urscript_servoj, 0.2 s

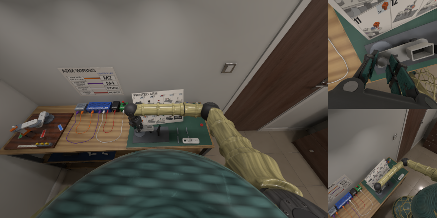R joints 63 7 88 101 63 91 125, 522 235 107, 0 -1 -100, -49 -87 1, 31. Torso joints 843. Head 4 52. Camera 125 5 884, 61 4 -79, 7 -100 0
servoj([1.0938, 0.1149, 1.5392, 1.7667, 1.0933, 1.5862, 2.1731])
rq_move(185)
set_torso([0.843])
set_head([0.0667, 0.9157])

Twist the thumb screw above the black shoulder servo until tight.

servoj([1.1538, 0.1142, 1.4812, 1.7678, 1.1451, 1.5231, 1.7264])
set_torso([0.842])
set_head([0.0691, 0.9154])
